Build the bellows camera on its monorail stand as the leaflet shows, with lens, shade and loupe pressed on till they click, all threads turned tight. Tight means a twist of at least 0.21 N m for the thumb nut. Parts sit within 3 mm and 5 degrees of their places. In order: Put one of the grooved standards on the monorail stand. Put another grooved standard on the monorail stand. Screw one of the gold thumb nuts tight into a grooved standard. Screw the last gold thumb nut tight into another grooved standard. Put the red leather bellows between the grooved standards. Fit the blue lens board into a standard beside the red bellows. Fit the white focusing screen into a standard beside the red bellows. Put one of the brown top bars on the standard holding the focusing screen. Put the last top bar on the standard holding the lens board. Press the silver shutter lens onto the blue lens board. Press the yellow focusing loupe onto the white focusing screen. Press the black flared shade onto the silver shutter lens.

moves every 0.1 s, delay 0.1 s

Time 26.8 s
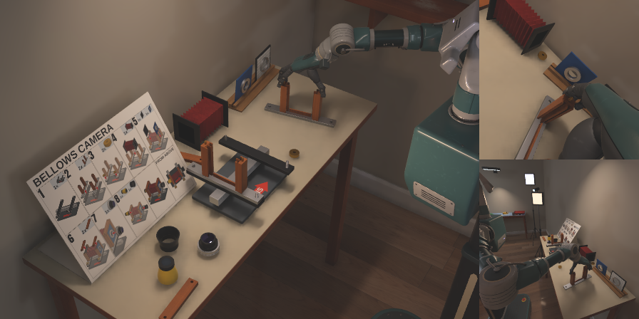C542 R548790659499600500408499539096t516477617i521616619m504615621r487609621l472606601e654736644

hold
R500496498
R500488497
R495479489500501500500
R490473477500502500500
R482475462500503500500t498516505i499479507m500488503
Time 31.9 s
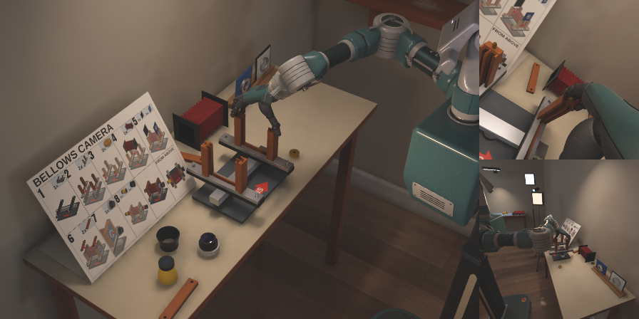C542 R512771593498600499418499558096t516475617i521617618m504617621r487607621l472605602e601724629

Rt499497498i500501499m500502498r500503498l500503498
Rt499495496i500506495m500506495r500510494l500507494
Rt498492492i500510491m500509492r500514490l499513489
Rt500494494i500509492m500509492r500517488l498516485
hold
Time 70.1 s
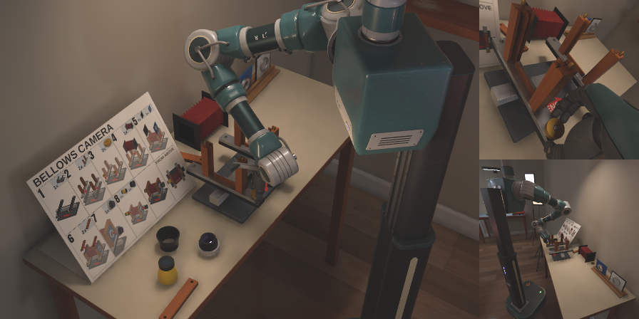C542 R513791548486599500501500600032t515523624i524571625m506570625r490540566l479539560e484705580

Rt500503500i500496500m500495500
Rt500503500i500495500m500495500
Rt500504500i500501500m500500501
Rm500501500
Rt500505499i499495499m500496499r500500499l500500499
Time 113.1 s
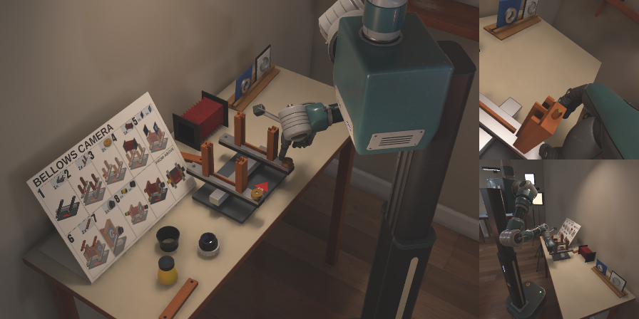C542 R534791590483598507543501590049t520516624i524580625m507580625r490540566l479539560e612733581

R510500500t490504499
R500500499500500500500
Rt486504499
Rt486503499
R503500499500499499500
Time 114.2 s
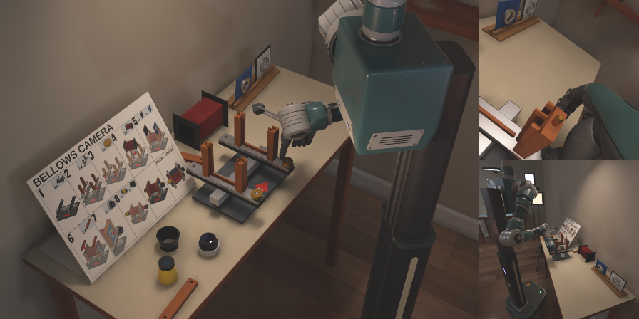C542 R534790591484598507543500590046t517517625i524578625m507578625r490540566l479539560e612733581

R499492478500477498500t501512498i499493499m500493499r500500497l501500497e504486521
R500498471500472498500t500493501i501500500m500500501r500500502l500500502e505483525
R501503472499474498500r500500502l500500502e502485523
R500510481499482498500r500500502
R499514490500491499500l500500501
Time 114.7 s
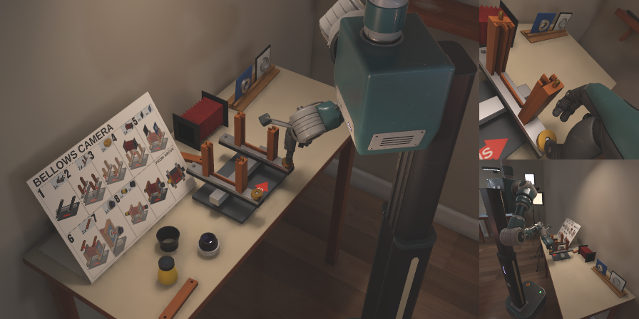C542 R535787582486599502510499600039t515521624i524575625m507575625r490540565l479539559e613728590

R499511496
hold
hold
R499500499499500500500t500502500m500499500
R498500500t500504499i499499500m500498499
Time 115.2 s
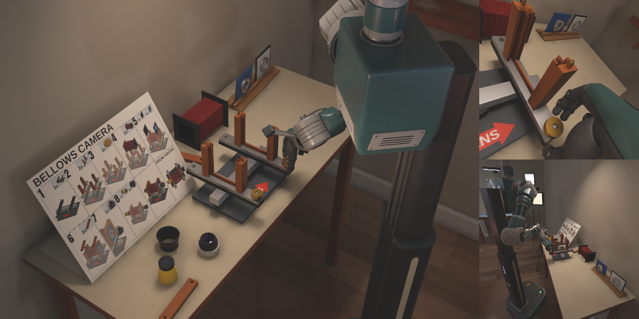C542 R534791579487599501502499600043t515517625i524576625m507576626r490540566l479539560e612728591

R497499501499501501500t500508499i499497500m500496499r500500498l500500498
R497499500t500501500i500499500m500499500r500500501l501500500
Rt500498500r500500501
Rl500500501
Rt500502500i500498500m500497500
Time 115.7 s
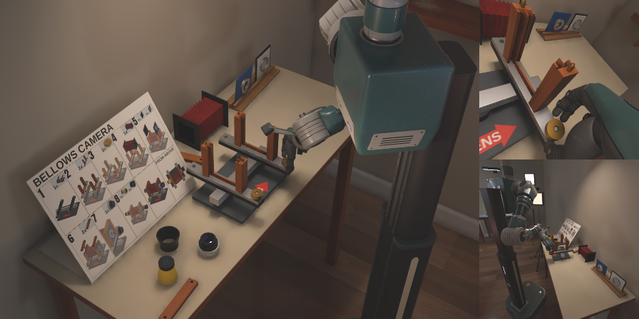C542 R534791580486599500502501600036t515522624i524574625m507573625r490540566l479539559e612728591

Rt500504500i500496500m500495500
Ri500496500m500495500
Rt500503500i500496500m500495500
Rt500503500i500496500m500495500
Ri500496500m500495500
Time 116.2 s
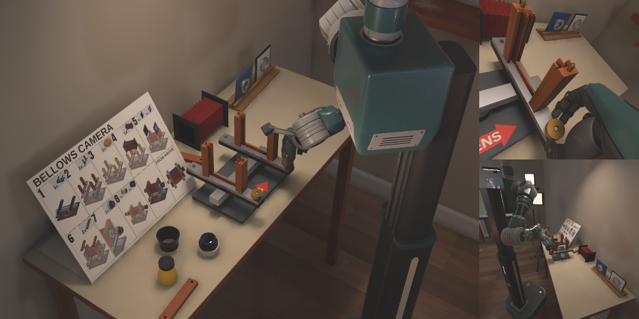C542 R534791579486599500502501600031t515524624i524570625m507569625r490540566l478539560e612728591

Rt500503500i500496500m500500499
Rt500503500i500496500m500501499
Ri500499500m500496499
Rt501512497i499494498m499491498r500500498l500500498
Rt501518495i498491497m499489497r500500497l501500497
Rt502518494i498491497r500500497
Rt502516495r500500497l501501497
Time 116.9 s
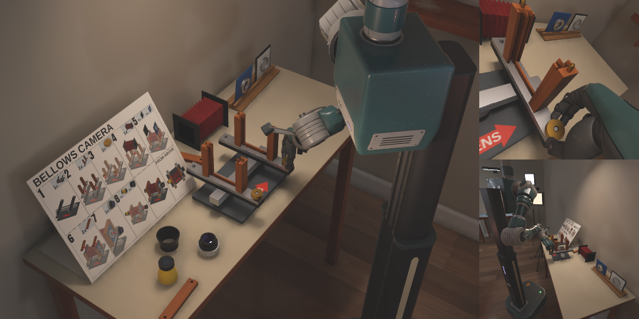C542 R534791580486599500502501600022t515528624i524566625m506565625r490540564l479539557e612728591

Rt502518494i499491497m500489496r500500497
Rt502521493i499489497m500488495r500500497l500500498
Rt503523492i498488497m500487495r500500497l500500498
R500500499500504500500l500500498
R500500498500511500500t502520493i498490497m499488495r500501497l500501498
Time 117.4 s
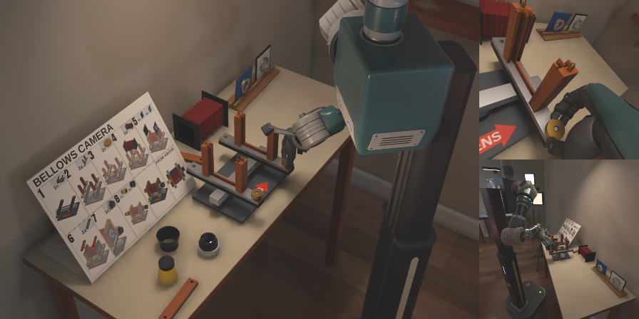C542 R534791580486599500503500600022t515528624i524565625m506565625r490540560l479540554e612728591

R500500498500516500500t503523492i498488496m499487495l500501498
R499500498500518500500e494516477
R500500498500519500500r499501499l500501499
R500500498500519500500t505523492m500486494l500501499
R500500498500519500500
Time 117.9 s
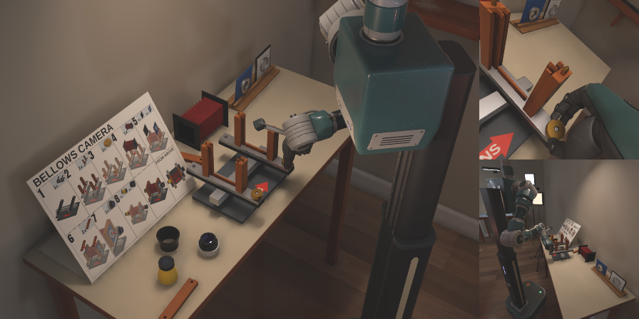C542 R533791580486599503527501596022t513528623i524565625m506565625r490541557l478541552e611734581

R500500498500519500500t507523492m499486494r500502499
R500500498500516500500e490512482
R500500498500512499500
R500500498500508499500
R500500498500507500500t509523492m499485493
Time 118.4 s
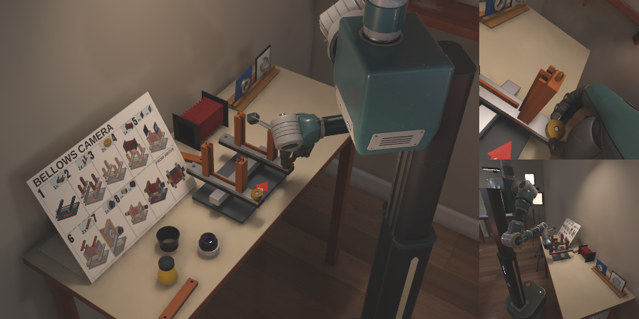C542 R533791579488599507553501585021t511529623i524565625m506566626r490543556l478542551e607741571

R500500499501507500500
R500500499500507500500
R499499499500509500500t510523492m499486494e495506484
R499499499500514501500e493509466
R499500499501515500500e491509457
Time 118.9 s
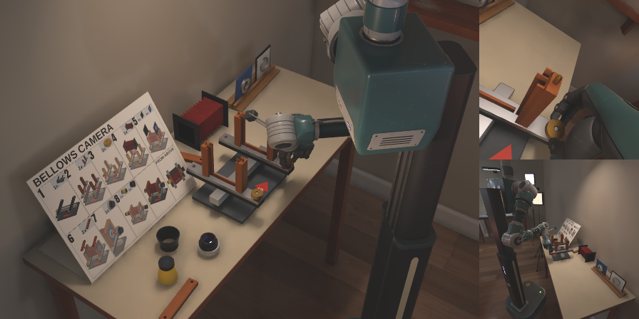C542 R533791579489599508563501577021t511529623i524565625m506565625r490543556l478542551e605743566

R500500498501512500500e491506465
R500499498500509500500e493504476
R501500498500506500500
R501500498500504500500t510523492e496502489
Re497501492
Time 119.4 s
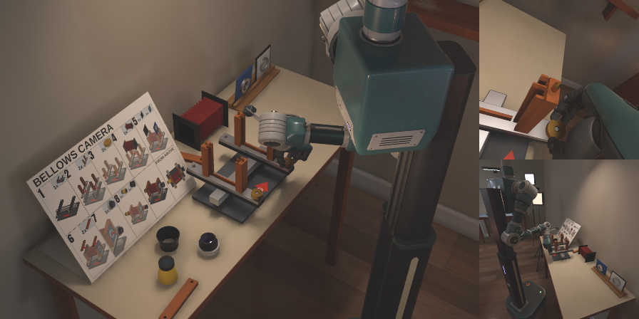C542 R533791580490599510575500566021t513529623i524564625m505565625r490543556l478542551e601746551

R500499498500502500500
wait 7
Rt505512497i499494498m500493497
Rt499500500i500499500m500499500
Rt500499500i500501500m500501500
Rt501498500i499502500m500501500
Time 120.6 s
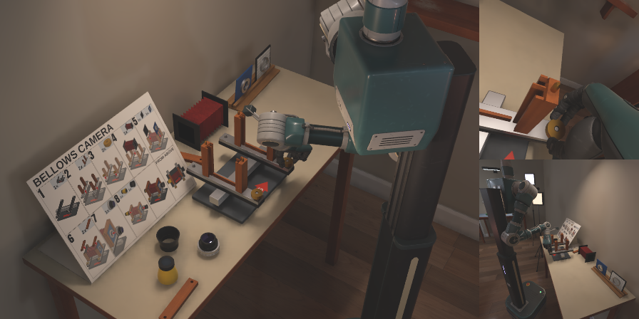C542 R533791579491599510576500565023t513528624i525566625m505566625r490543556l478542551e600746549

R500500499t501498500i499502500m500502500
Rt501498500i500502500m500502500
Rt500494500i500506500m500505500r500499504l500499503
Ri500506500m501505500
Rt501496501i499503500r500498507l501498506
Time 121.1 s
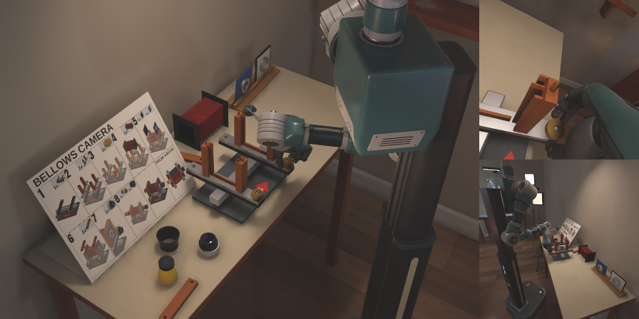C542 R533791579491599510577501564033t514523624i524571625m505571625r490542558l478541552e600746549

Rl500499503
Rr500501503l500500503
Rr500500502l500500502
Rr500500502
Rr500499502
Rl501500501
R500500499500499500500
R500500499500494500500e506497514
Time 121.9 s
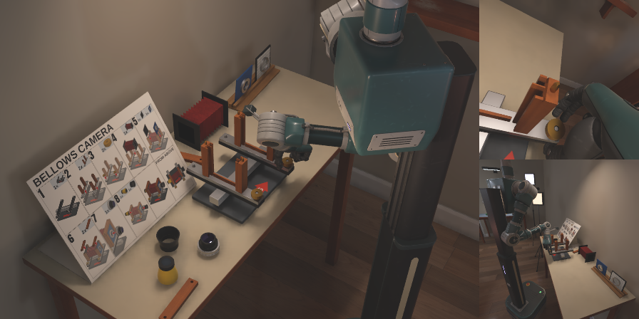C542 R533791579491599510577501564038t515520625i523573625m506573625r490541566l478540558e600746549

R501500499500488500500l500499501e511493530
R501500500500479500500e516488550
R501500500500473500500e519483552
R501500500500469500500
R501500499500469499500e518477541
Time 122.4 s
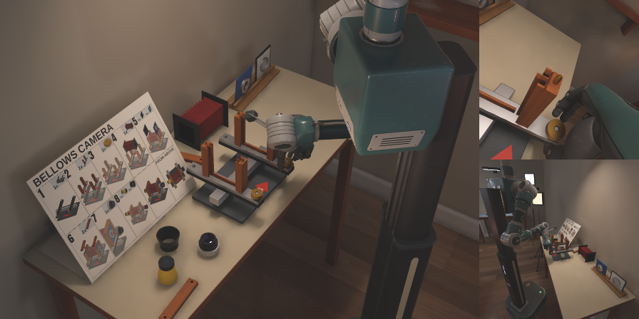C542 R533791580488599508557500582038t515520625i523573625m506573625r490540566l479539560e606742565

R500500499500468499500
R500499499499468500500
R500500500499469500500e510470544
R500500499500471500500
R499500499500476500500
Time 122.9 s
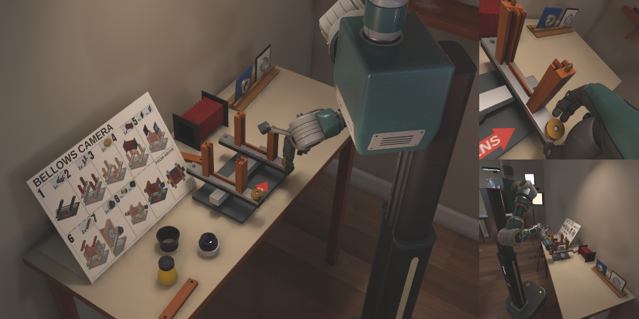C542 R534791579486599500506501600038t515520625i523573625m506573625r490540566l479539560e614729586

R500500499500482500500
R499500499500490500500
hold
hold
hold
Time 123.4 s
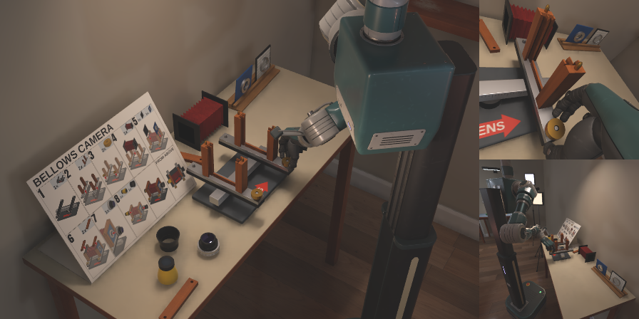C542 R534791579487599497479500598038t515520625i523573625m506573625r490540566l479539560e614721597

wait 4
R499499500
Re498498505
R499500499
hold
Rt500504500i500498500m500497500
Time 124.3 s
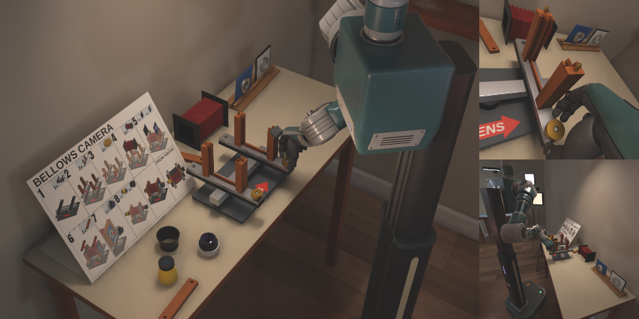C542 R534791580487599497479500598038t515520625i523573625m506573625r490540566l479539560e614721597

Rt500506500i500496500m500495500
Rt500506500i500496500m500495500
Rt500505500i500496500m500495500
Rt500505500i500496500m500495500
Rt500500499i500496500m500495500
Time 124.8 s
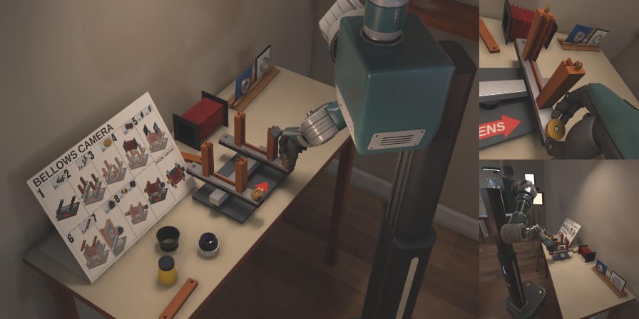C542 R533791580487599497479500598025t515527625i523568625m506567626r490540566l479539560e614721597

Ri500498500m500500499
Rt501511497i500496499m500495498r500500499l500500499
Rt502522494i499492498m500491496r500500497l501500497
Rt503529490i498488496m499487494
Rm499487495r500500497l501501497
Rt503526491i498488496r500500497l501501497
Rm500487495
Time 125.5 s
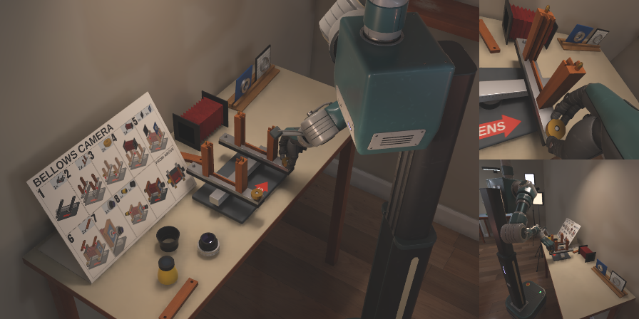C542 R533791579487599497479500598021t515529624i523566625m506566625r490540562l479539556e614721597

Rr500500497l500500498
hold
Rr500501497l500500498
R499500499500503500500
R499500499500509500500
R500499499500515500500r499501498l500501499
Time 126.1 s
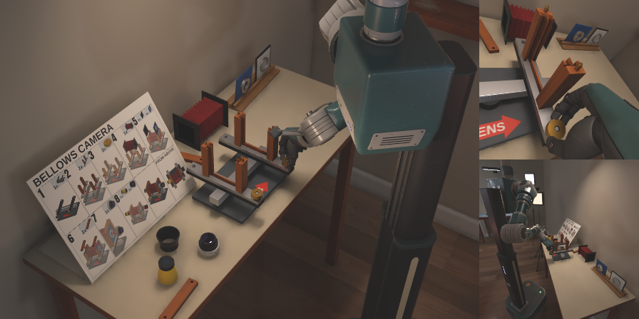C542 R533791579487599497482500598021t514529624i523565625m506566625r490541558l479540552e614722597

R500499499500517500500
R500500499500517500500e498517478
R500500499501517500500t507526490m500486494r500501499l500501499
R501500499501515500500
R501500499500511500500t510526491m499485494
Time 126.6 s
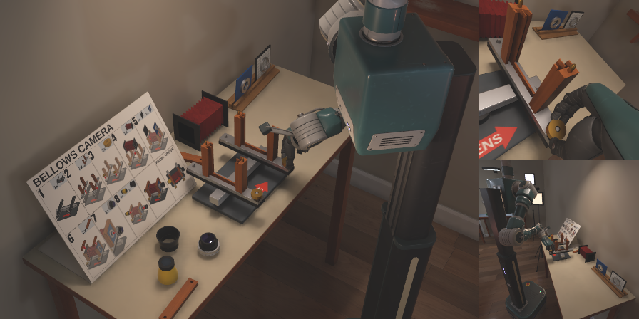C542 R533791579486599500507501600021t510530624i524565625m507567625r490542556l478541551e614730586

R501500499500508500500
R500500499500507500500t513526491r500501500
R500500499500506500500
R500500499500506500500
R499500499500509500500t514526490i498488496e495507492
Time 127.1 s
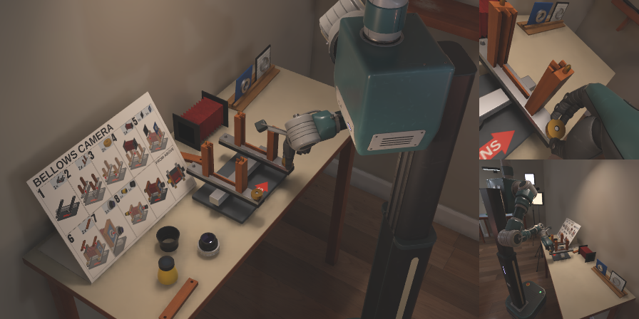C542 R533791579486599502521501598021t510530624i524565625m506566625r490543556l478542551e613733580

R499500499500513500500
R499500499500516500500
R500499499501517500500
R500499499501514500500
hold
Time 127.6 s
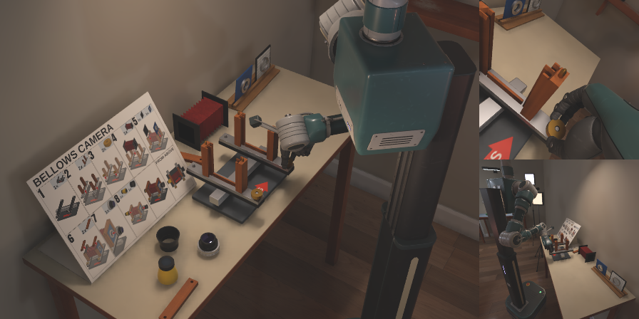C542 R533791579487599505541501591021t515529624i524565625m506566625r490543556l478542551e610738572

R500500499500503500500
hold
R500500499500500500500
hold
hold
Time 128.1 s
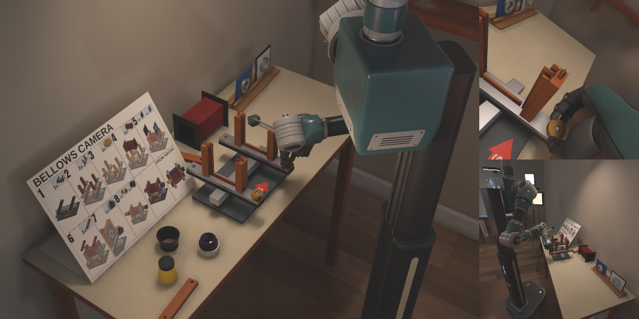C542 R533791579487599506545500589021t514530624i524565625m507567626r490543556l478542551e609740570

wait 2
Rt509520494i498491498m499488496
Rt503507499i499497500m500496499
Rt500499500i500501500m500501500
Rt500499500m500501500
Rt501499500i500502500m500502500
R500500499t501498500i500502500m500502500
Rt501494500i500506500m500505500r500499501l500499501
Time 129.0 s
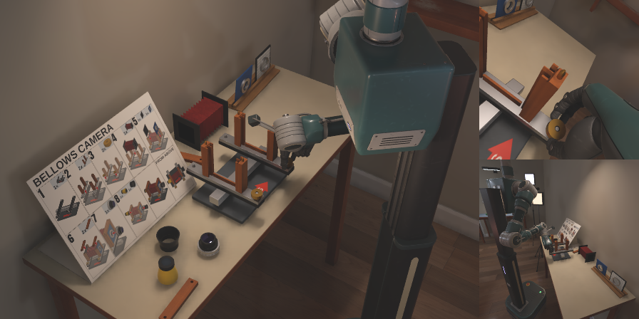C542 R533791579487599506546500589026t513527624i525567625m506569626r490543556l478542551e609739570

Rt501493500i499508500r500500503
Rt501495500i499505500m500503499r500498506l501498505
Rt501498500i499501500r500499503l501499504
Ri500499500r500498505
Rr500499505l500500502
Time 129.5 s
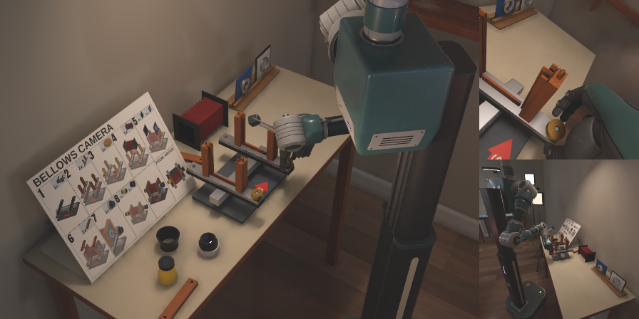C542 R533791579487599506546500589038t515520624i524574625m507574625r490541561l479540555e609739570

hold
Rl500500502
hold
Rl500500502
hold
hold
Rl501500501
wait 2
R500491499
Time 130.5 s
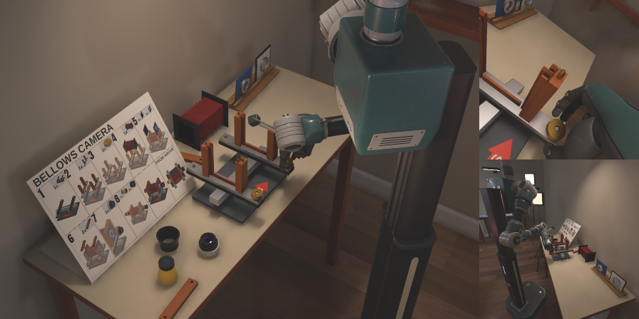C542 R533791579487599506546501589038t515520624i524573625m507574625r490540566l479539559e609739570

R499481499t500497500i500504500m500503500
R495469503t500491500i500509500m500508500
R489463507t500486500i500514500m500513500e491509489
R479458515t500483500i500516500m500516500e480519462
R470457520501499500500t500483500i500515500m500517500e464527443
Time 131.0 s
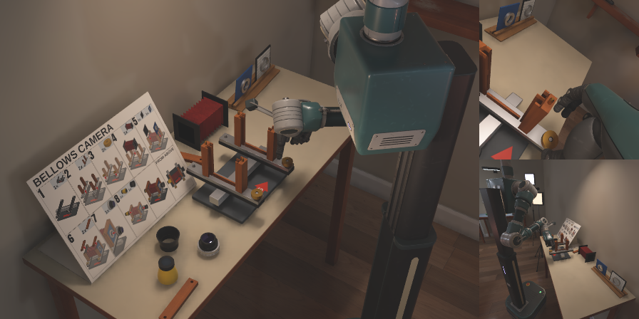C542 R531778582487599506546501589060t515509624i524585625m507584625r490540566l479539560e607741569

R461460517502493499500t500484499i500513500m500516500e449529453
R453466511502485499500e443526477
R445474503503476498500i500504500e447520505
R442480496504470498500i500503500e454514523
R442485489505466498500e461509531
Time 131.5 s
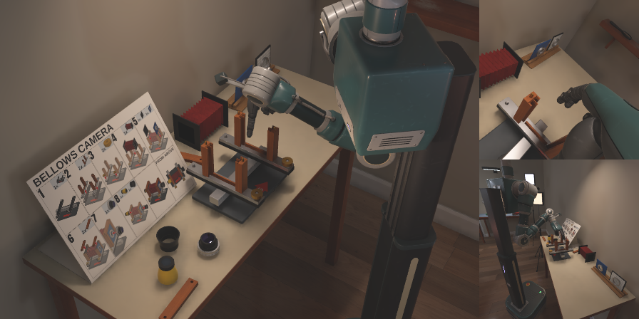C542 R509761588488599505523498597096t515491623i524601625m507603625r490540566l479539560e584753553

R444489485505465498500e465505533
R446492483504465498500e468501536
R447495482504466498500e469499534
R449496482503466498500e470497528
R453497482503468498500e473498516
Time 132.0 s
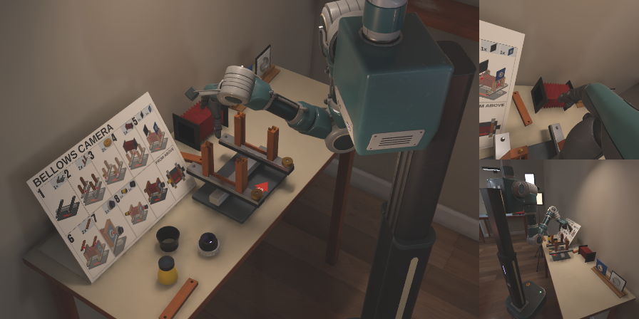C542 R481757581489599506465490593096t515491624i524603625m507603625r490540566l479539560e565756570

R463497485502474499500e480498509
R475498488501482500500
R488499493500491500500
hold
R501500499500499501500
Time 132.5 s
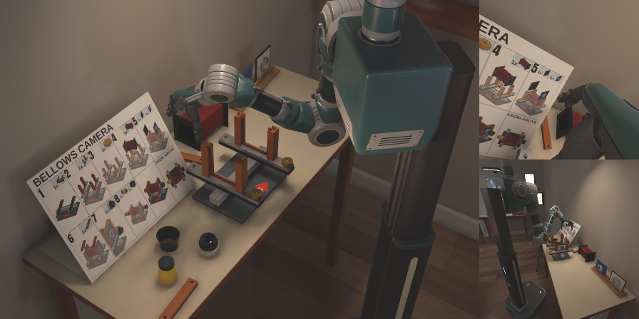C542 R466756576489599505436489576096t515491624i524603625m507603625r490540566l479539560e555755575

hold
hold
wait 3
R503499499
hold
hold
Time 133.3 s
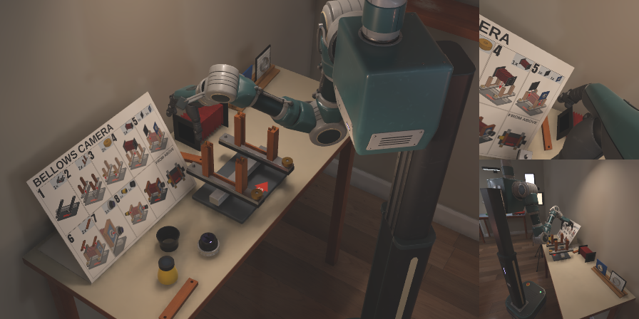C542 R467756576488599505436489576096t515491624i524603625m507603625r490540566l479539560e556755575

hold
B499500499
B493496491
B482491477
B467484459
B454479444
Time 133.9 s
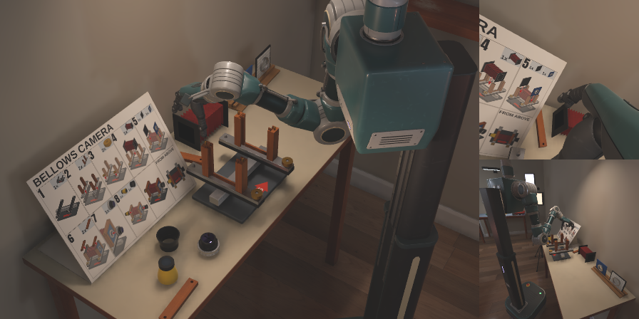C542 R472756582489599506439489578096t515491624i524603625m507603625r490540566l479539560e560755577

B445475433
B441473427
B441473426
B445475431
B452479440
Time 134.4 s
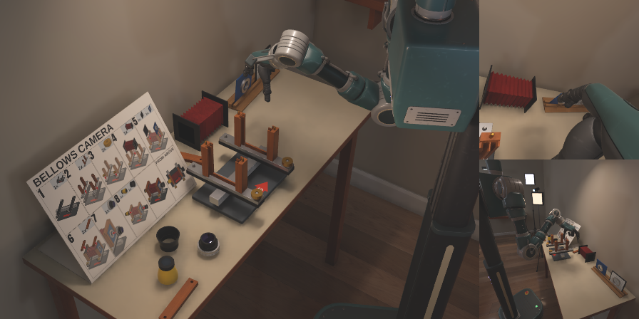C542 R519756621490599508459489591096t515491624i524603625m507603625r490540566l479539560e600755594

B463484453
B476489469
B490495487
hold
hold
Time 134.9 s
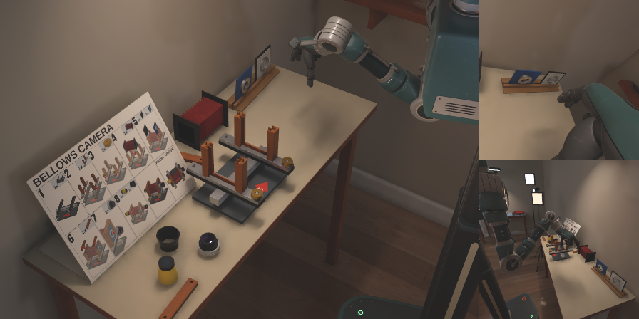C542 R546755635491599509471488595096t515491624i524603625m507603625r490540566l479539560e626755600

hold
hold
hold
hold
hold
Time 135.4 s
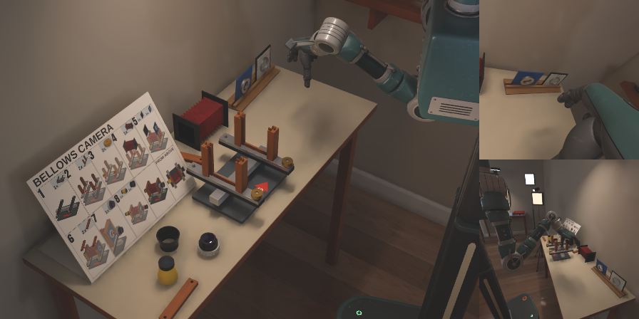C542 R544756635491599509470489595096t515491624i524603625m507603625r490540566l479539560e626755600

hold
R493503499500498500500
R484507500501496500500
R471513501501492500500
R460517501501490500500
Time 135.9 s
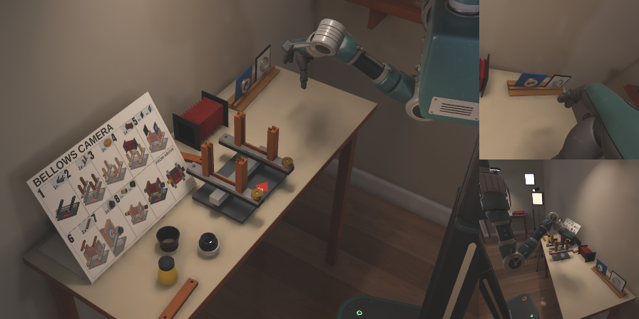C542 R540758635491599510467488594096t515491624i524603625m507603625r490540566l479539560e625755600

R452521501502487499500
R447523501502486500500e474496512
R445524501502486500500e473494513
R445524502502486501500e471493512
R446524502502485501500
